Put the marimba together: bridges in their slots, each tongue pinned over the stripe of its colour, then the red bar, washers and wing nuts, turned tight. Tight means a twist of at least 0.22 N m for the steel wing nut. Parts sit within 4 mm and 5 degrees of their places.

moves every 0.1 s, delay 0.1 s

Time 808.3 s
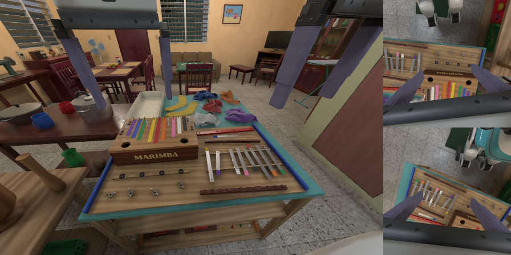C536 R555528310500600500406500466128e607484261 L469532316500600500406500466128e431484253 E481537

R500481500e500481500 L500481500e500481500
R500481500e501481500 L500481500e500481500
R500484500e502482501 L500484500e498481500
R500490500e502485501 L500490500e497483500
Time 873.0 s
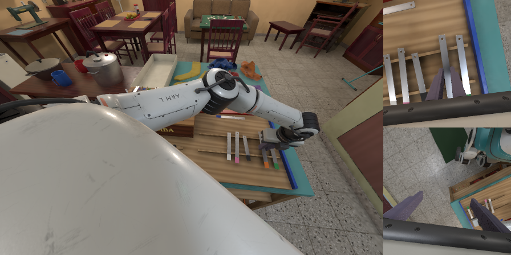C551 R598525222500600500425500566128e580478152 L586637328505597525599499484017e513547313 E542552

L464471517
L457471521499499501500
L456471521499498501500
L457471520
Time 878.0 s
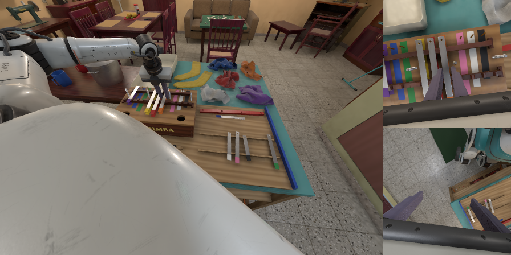C551 R598524222500600500425500566128e580478152 L463608386503597524600499491022e401533326 E542552

L545496472497502501500e527484518
L546499472497502501500
L546501472496502500500
L545505471496502500500
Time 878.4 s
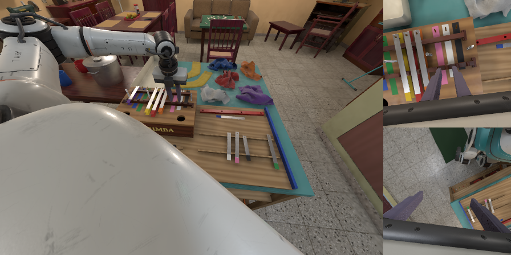C551 R598525222500600500425500566128e580478152 L481605376502598520599501489029e412527333 E542552

L545508471496502501500
L545511471496502501500e542491514
L545513473497501500500e545495512
L544515473497501500500e543497509
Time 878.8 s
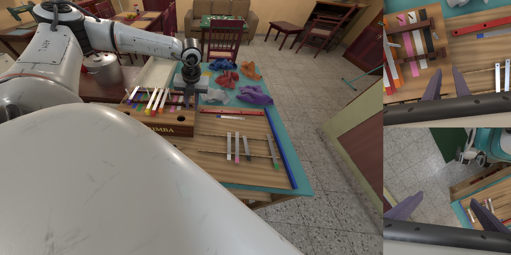C551 R598525222500600500425500566128e580478152 L502608363501599515599501486029e429523341 E542552

L544516473496502500500
L544516473496502500500
L544515472497502499500
L544515472497502499500
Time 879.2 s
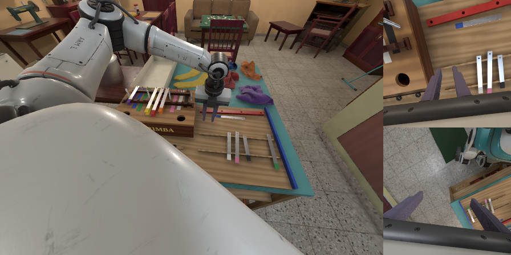C551 R598525222500600500425500566128e580478152 L521615351500600509599502484029e450523344 E542552

L544516473496502500500
L544516473496502500500e546511492
L543516473497502500500e546510488
L541516474497502500500
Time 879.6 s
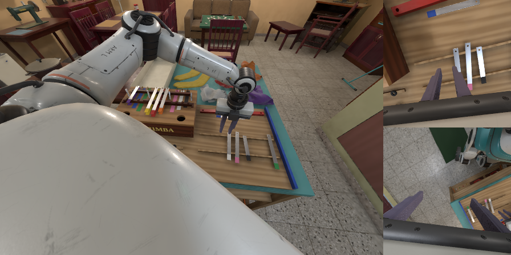C551 R598525222500600500425500566128e580478152 L541622339500600504598501481029e471528342 E542552

L532515480
L521513487499501499500
L510508494
hold
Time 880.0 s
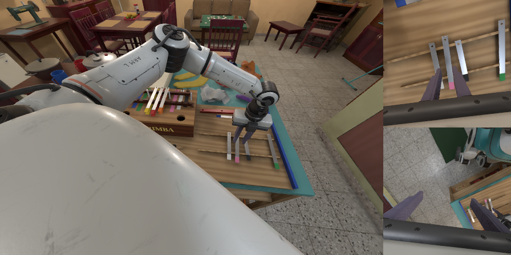C551 R598524222500600500425500566128e580477152 L555629330499600501598501479029e486533337 E542552

hold
L500500500
L502500501500499500500
L510503503500497500500
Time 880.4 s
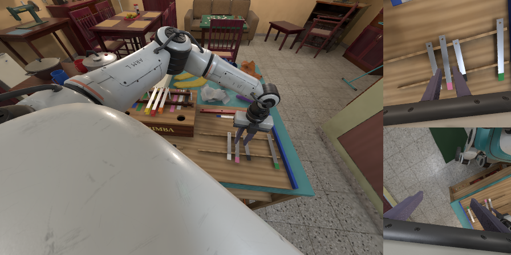C551 R598524222500600500425500566128e580478152 L556629329500600500598500479029e487534336 E542552

L519507504500494500500
L525513505500492500500
L525519506500492500500
L516522504
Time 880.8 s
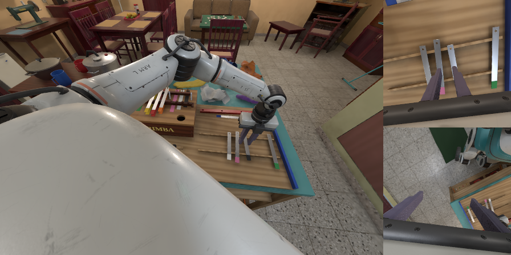C551 R598524222500600500425500566128e580478152 L563632331500600500599500487029e494538332 E542552

L505520501
L500512501
hold
hold
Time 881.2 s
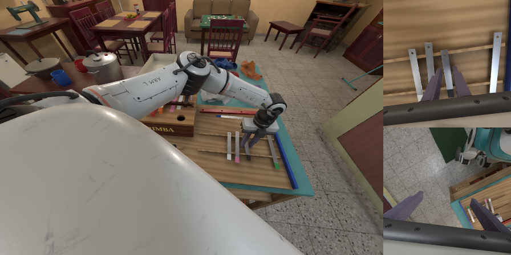C551 R598524222500600500425500566128e580477152 L567640332499600500600501491029e498544328 E542552

L500500500500500500471
hold
hold
hold
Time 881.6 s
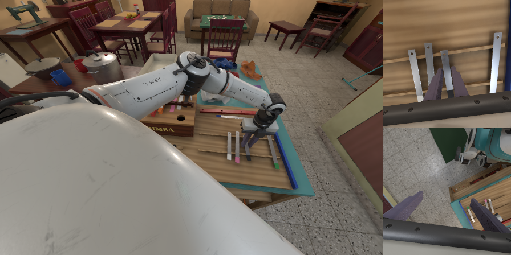C551 R598524222500600500425500566128e580477152 L567640332500600500600500491017e498544328 E542552

hold
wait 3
L498490501
L494479504
L482475514
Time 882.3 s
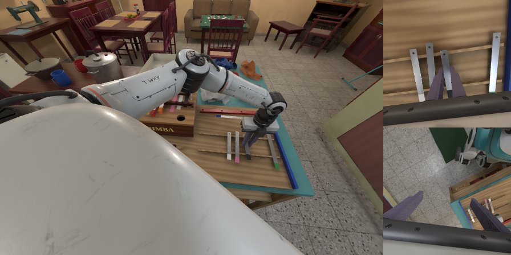C551 R598524222500600500425500566128e580478152 L567637332500600500600500490017e498543329 E542552

L468477523
L461478527
L460478528
L461478528
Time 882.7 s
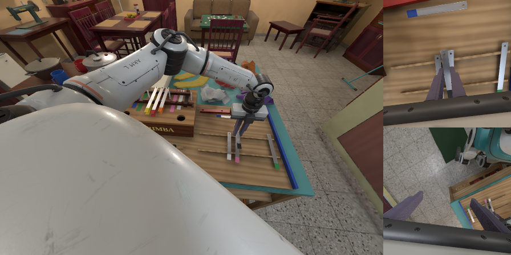C551 R598524222500600500425500566128e580478152 L553627342500600500600500490017e484535337 E542552

L461478527
L460478528500499500500e461483509
L460478528e462486507
L460479527e462489504
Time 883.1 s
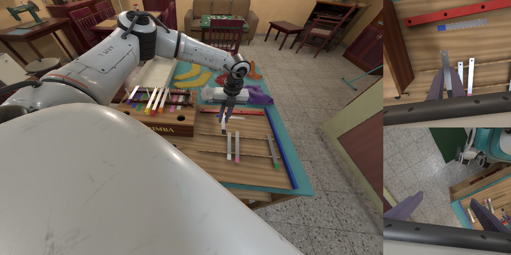C551 R598524222500600500425500566128e580478152 L535617355501600500600499491017e466528343 E542552

L461479528500500501500
L461479528
L461477528
L460478528
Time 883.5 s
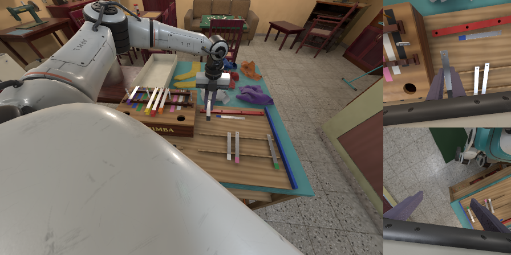C551 R598524222500600500425500566128e580478152 L517608367500600500600500491017e449524344 E542552

L460479528
L460480528
L460481529
L459488530
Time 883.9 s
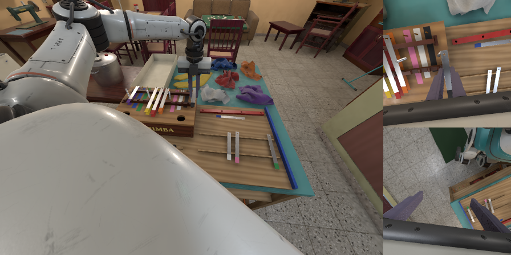C551 R598524222500600500425500566128e580478152 L500599379500600500600500491017e436523342 E542552

L459498530
L461512528e487505497
L465522525e491505498
L475524518e494509499
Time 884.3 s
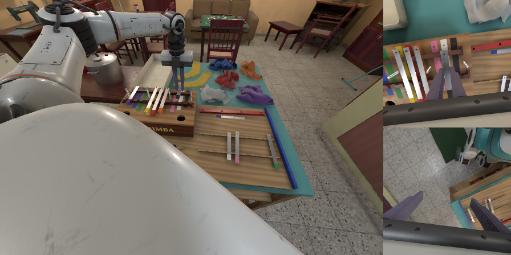C551 R598524222500600500425500566128e580478152 L482600392500600500600500491017e428525340 E542552

L485521510e497509500
L494512504e499504500
L499503501
L500500500500499500500
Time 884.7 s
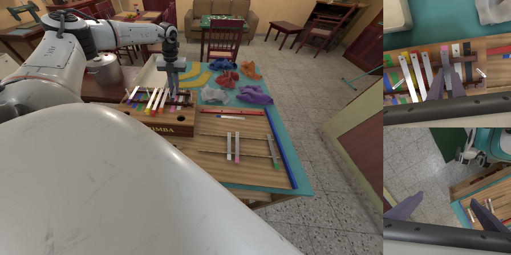C551 R598525222500600500425500566128e580478152 L476608396500600500600500491017e426528340 E542552

hold
hold
L501501501
L502503502
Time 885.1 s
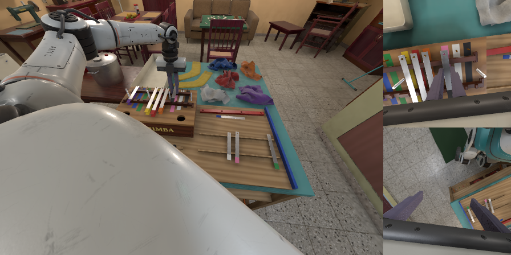C551 R598525222500600500425500566128e580478152 L476608396500600500600500492017e427528340 E542552

L501506501
L500507500
L499508500
L500509500
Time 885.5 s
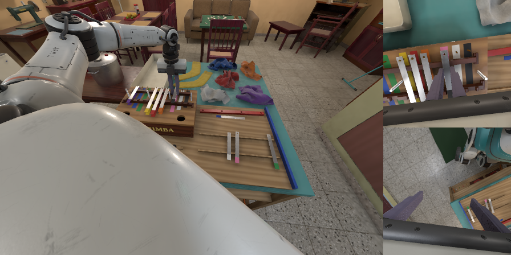C551 R598525222500600500425500566128e580478152 L476610396500600500600500492017e427528341 E542552

hold
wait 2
L500500500500500500510
L500500500500500500505
hold
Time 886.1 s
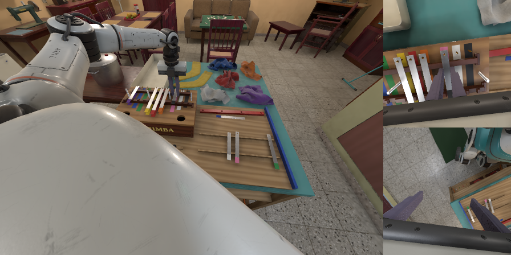C551 R598525222500600500425500566128e580478152 L476612396500600500600500492017e428529341 E542552

hold
hold
hold
hold
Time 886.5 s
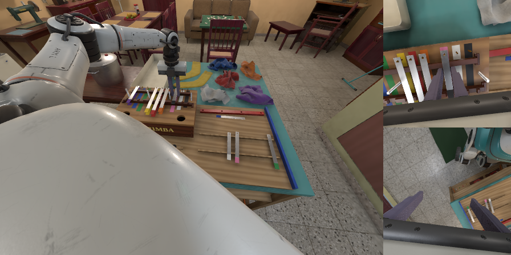C551 R598525222500600500425500566128e580478152 L476612396500600500600500492022e428529341 E542552

hold
L501489498
L505480495500500500507
L518483482500501500500
L531492469
